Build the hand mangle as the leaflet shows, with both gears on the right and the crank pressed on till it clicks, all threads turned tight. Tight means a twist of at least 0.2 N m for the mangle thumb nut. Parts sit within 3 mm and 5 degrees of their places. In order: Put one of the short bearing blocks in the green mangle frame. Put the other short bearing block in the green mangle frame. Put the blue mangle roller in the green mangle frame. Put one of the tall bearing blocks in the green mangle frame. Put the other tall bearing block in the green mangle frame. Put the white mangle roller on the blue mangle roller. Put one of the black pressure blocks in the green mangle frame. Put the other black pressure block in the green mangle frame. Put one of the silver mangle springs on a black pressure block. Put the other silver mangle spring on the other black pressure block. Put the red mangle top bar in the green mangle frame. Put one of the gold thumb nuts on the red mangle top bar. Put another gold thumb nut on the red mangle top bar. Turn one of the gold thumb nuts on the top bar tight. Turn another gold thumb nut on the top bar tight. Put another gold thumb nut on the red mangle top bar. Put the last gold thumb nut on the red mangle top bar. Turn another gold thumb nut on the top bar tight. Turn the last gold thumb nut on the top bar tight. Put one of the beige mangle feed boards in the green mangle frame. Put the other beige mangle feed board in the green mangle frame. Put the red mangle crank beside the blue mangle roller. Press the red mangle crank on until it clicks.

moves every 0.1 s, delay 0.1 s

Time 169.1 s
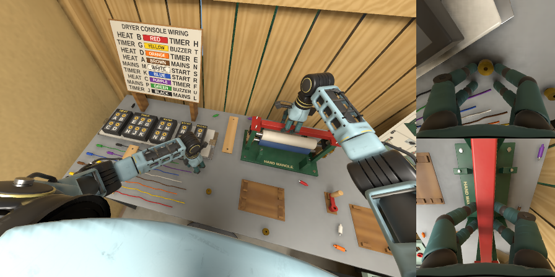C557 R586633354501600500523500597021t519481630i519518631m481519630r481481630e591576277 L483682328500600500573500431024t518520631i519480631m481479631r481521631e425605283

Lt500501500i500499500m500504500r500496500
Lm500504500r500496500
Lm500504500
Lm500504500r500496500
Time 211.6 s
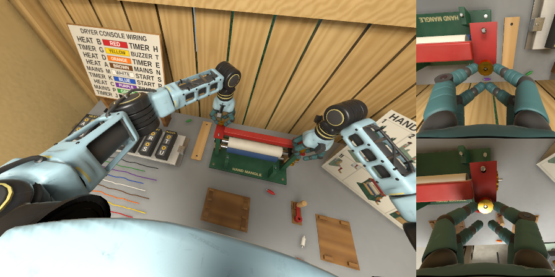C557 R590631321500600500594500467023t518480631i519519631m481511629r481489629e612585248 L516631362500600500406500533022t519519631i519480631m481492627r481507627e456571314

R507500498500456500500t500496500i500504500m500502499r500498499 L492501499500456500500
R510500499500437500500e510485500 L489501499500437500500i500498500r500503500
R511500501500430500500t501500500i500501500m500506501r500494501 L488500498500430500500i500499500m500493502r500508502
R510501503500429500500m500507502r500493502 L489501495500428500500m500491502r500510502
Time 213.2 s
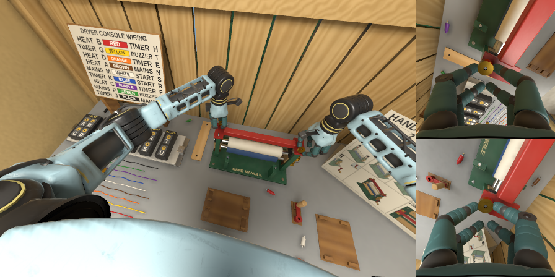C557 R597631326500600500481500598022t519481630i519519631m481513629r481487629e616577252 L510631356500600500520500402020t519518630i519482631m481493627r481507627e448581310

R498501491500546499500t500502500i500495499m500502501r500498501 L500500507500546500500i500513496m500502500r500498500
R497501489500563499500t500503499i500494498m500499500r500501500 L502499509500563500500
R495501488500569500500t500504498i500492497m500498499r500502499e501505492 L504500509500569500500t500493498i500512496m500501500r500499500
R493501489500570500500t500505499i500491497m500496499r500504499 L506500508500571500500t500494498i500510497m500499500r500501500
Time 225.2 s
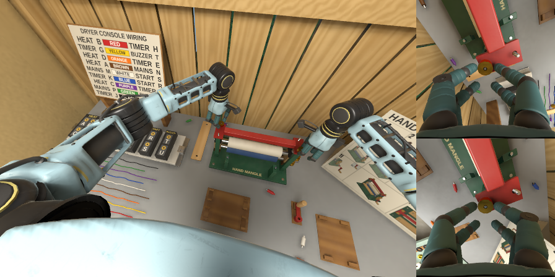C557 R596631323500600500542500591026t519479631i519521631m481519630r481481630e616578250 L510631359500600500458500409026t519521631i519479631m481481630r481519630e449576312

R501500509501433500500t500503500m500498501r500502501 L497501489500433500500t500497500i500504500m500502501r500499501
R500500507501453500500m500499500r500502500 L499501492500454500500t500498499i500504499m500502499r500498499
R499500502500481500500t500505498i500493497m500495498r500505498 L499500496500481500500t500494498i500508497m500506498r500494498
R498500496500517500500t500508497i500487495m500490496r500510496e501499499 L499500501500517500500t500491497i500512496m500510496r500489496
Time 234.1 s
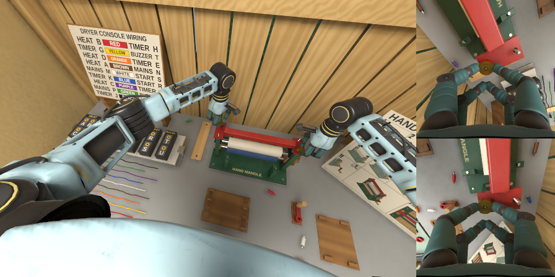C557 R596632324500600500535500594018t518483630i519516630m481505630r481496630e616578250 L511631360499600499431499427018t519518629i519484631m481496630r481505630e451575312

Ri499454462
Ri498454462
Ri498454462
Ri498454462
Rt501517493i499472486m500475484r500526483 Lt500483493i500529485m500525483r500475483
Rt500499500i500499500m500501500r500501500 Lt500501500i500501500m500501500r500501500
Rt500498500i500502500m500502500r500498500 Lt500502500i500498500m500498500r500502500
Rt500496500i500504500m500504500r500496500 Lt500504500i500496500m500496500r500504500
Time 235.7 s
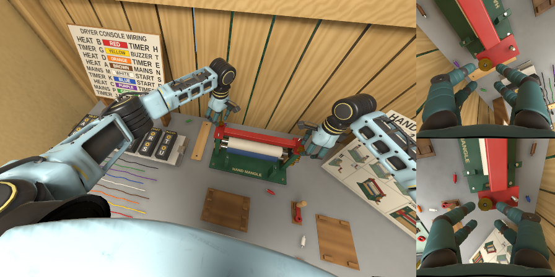C557 R596626324500600500535500594033t519475631i519525631m481524631r481476631e616576250 L510624360500600500432500427033t518525631i519475631m481476631r481524631e449573314

R499473499 L441500490500475500500
R499484499 L430515489499470500500
L427523488500469500500
L428525488499469500500
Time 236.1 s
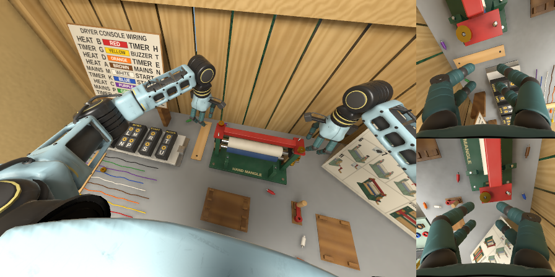C557 R596618324500600500535500594036t519474631i519526631m481526631r481474631e617574251 L489626357500600500458500409036t518526631i519474631m481474631r481526631e429577310

L428526487499469500500
L428526488499469500500
L428526488500469501500e449496469
L429525488500469501500
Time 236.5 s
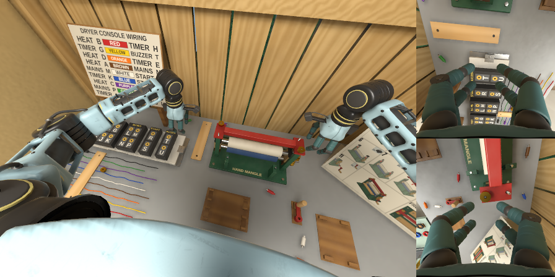C557 R596618324500600500535500594036t519474631i519526631m481526631r481474631e617574251 L464635353501600500495500400036t518526631i519474631m481474631r481526631e409579299

L435523489500472501500
L444520490499476501500
L460515493500482500500
L478509496
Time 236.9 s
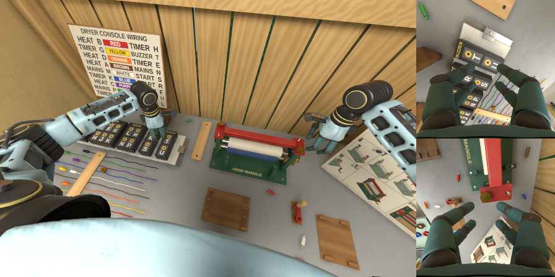C557 R597619324500600500535500594036t519474631i519526631m481526631r481474631e617574251 L444642349500600500525500403036t518526631i519474631m481474631r481526631e397576290

hold
hold
L500500498
hold
hold
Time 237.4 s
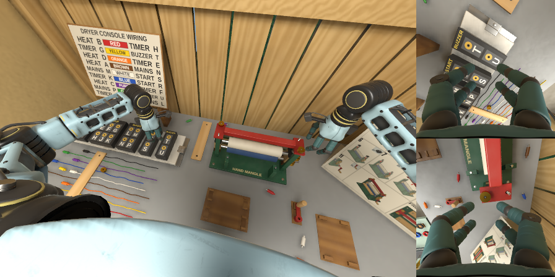C557 R596619324500600500535500594036t519474631i519526631m481526631r481474631e617574251 L442643349500600500528500404036t518526631i519474631m481474631r481526631e396575289

hold
hold
R500502499 L501501500
hold
hold
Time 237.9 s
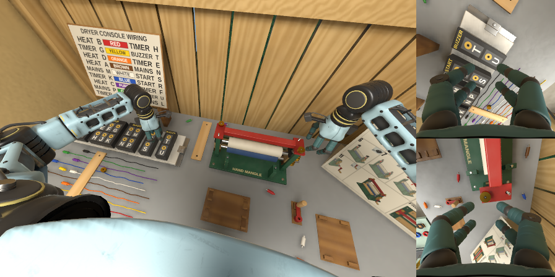C557 R596619324500600500535500594036t519474631i519526631m481526631r481474631e617574251 L442643349500600500528500404036t518526631i519474631m481474631r481526631e396575289

L500501499
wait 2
B496500500
B483500500
R500500498 B468499500
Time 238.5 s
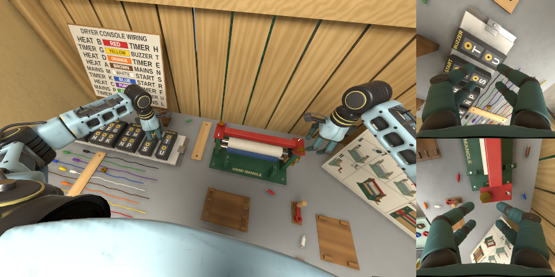C557 R596619324500600499535500594036t519474631i519526631m481526631r481474631e617574249 L442643349500600500528500404036t518526631i519474631m481474631r481526631e395575287

L499498495500500500500 B457499500
B457499501
L500500498 B466500501
B483500500
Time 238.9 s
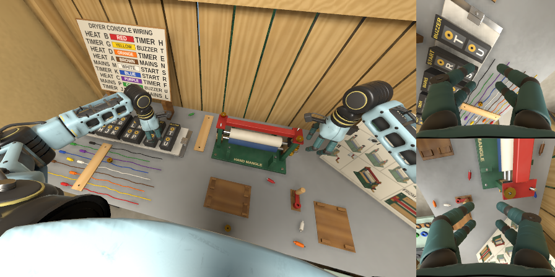C557 R597618324500600500535500594036t519474631i519526631m481526631r481474631e617575252 L442643350500600500528500404036t518526631i519474631m481474631r481526631e396576290

hold
hold
hold
hold
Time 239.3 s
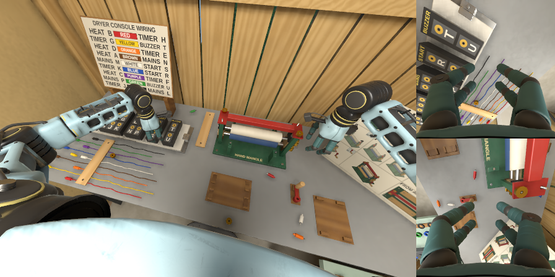C557 R596619324500600499535500594036t519474631i519526631m481526631r481474631e617574250 L442644349500600499528499404036t518526631i519474631m481474631r481526631e396576288

hold
hold
hold
hold
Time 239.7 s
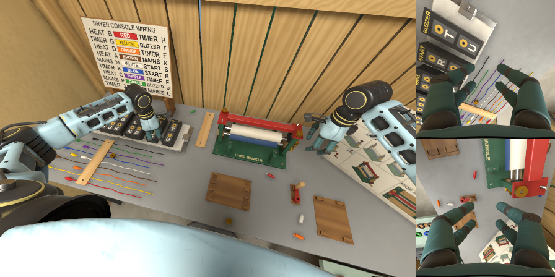C557 R597619324500600500535500594036t519474631i519526631m481526631r481474631e617575252 L442643349500600499528499404036t518526631i519474631m481474631r481526631e396576290

hold
hold
hold
hold
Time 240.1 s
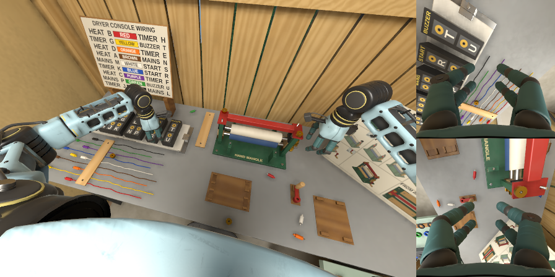C557 R597619324500600500535500594036t519474631i519526631m481526631r481474631e617575251 L442643349500600499528499404036t518526631i519474631m481474631r481526631e396576290

R486510489500491500500 L482507497500492500500
R471520479500481500500 L462514493500483500500
R455530467500470500500 L441521490500475500500
R447535461500465500500 L431525488500471500500
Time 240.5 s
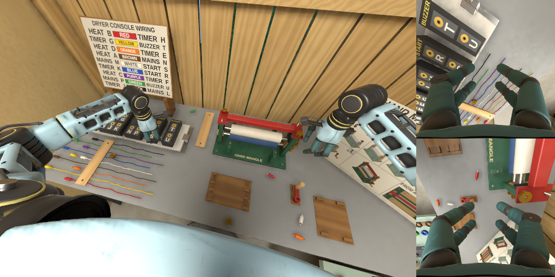C557 R591623320500600500523500597036t519474631i519526631m481526631r481474631e617577248 L435646348500600499539499408036t518526631i519474631m481474631r481526631e391573285

R444538459500463500500 L426526488500468500500
R443539458500462501500 L425527488501467501500
R443539459500462501500 L425527488501467501500
R442539458499461501500 L426526488501468501500
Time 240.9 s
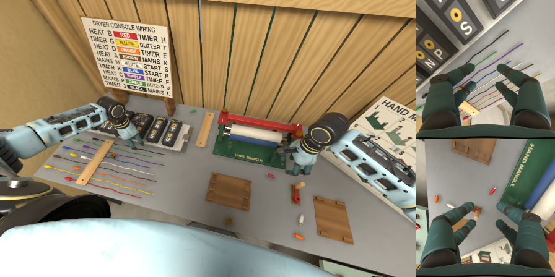C557 R572636306501600501479500598036t519474631i519526631m481526631r481474631e617582244 L410655344501600499571499429036t518526631i519474631m481474631r481526631e386568278

R442539458499461501500 L425526488500468500500
R443539458499462501500 L427526488500468501500
R444539458500462501500 L435524489500472501500
R444538459500462501500 L447520490500477501500
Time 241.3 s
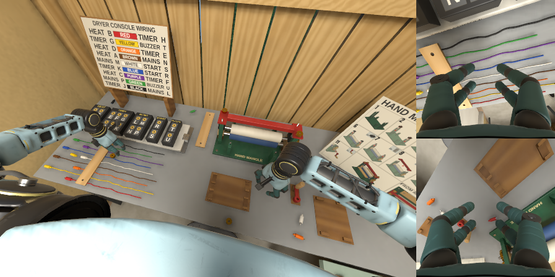C557 R552649292501600500437500578036t519474631i519526631m481526631r481474631e611590245 L384664340501600499592499461036t518526631i519474631m481474631r481526631e385568276

R444538458500462501500e474523510 L467512494501486501500
R445538460500463501500 L485506496
R451534464500467500500
R460527470500473500500
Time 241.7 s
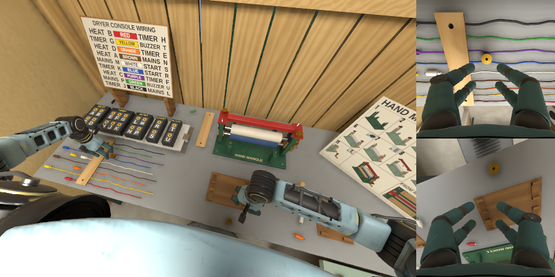C557 R533662278500600500409500542036t519474631i519526631m481526631r481474631e601598248 L373668338500600500597500477036t518526631i519474631m481474631r481526631e386570276

R475517481500483501500
R489508490500492501500
R498503497
hold
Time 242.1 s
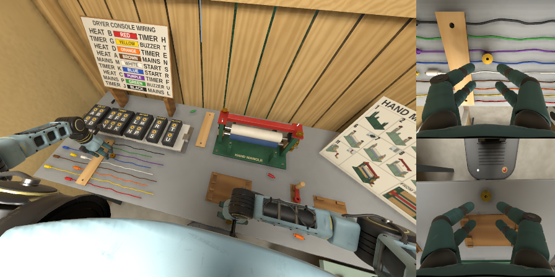C557 R525668271500600500403500523036t519474631i519526631m481526631r481474631e597601249 L373668338500600500597500477036t518526631i519474631m481474631r481526631e386570276

hold
hold
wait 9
R500512500
R500523500
